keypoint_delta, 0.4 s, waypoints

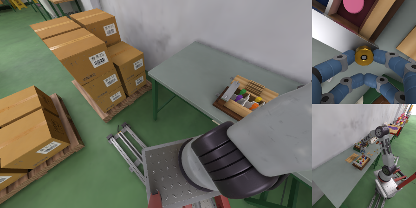R 671 423 262, 12 99 -2, 18 0 98, 20, tips 19 -17 146, 18 19 146, -18 5 142, -18 -6 142. Base. Camera 519, 0 83 56, 100 0 0

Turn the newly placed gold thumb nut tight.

R499500499469499507499499451t500518492i500474489m500488494r500512494 B501500500
